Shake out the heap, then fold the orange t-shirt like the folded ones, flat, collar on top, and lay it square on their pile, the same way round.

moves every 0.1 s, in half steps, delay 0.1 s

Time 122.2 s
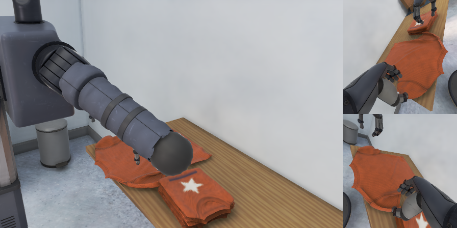C525 R485650488501600503524497597044t515517624i521576626m504576625r488577621l472579609e507580389 L428650561503600500400503507044t515483624i521424625m504424625r487423622l472421609e330578590

R571468475497496501500 L501466560501506503500
R576470474497496501500 L502470565499506502500
R571476475497496501500 L502476558499504502500
R557482479 L502482547
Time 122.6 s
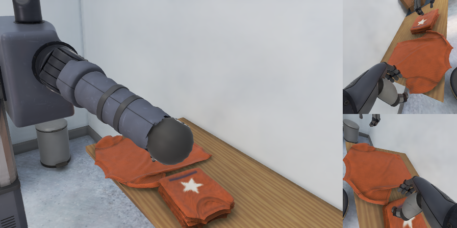C525 R500643483500600501521499598044t515517624i521576626m504576625r488577622l472579609e505569382 L428643574501600500401501510044t515483624i521424625m504424625r487423622l472421609e329570591

R537490486 L501490530499502502500
L498496515
R503500499
hold
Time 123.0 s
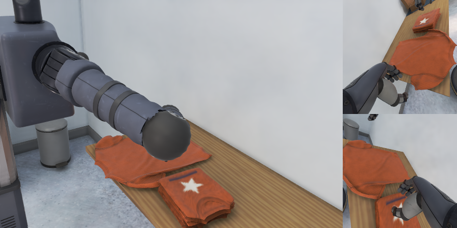C525 R507641480500600501521499598044t515517624i521576626m504576625r488577622l472579609e504567380 L429641579500600500401500512044t515483624i521424625m504424625r487423622l472421609e329569591

hold
hold
R500500500500498500500
R498500499
hold
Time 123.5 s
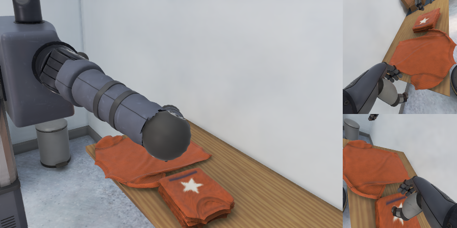C525 R507641480500600500520500598044t515517624i521576626m504576625r488577622l472579609e504567380 L428641579500600500401500512044t515483624i521424625m504424625r487423622l472421609e329569591

hold
hold
B505500500
B517500500
B530500500
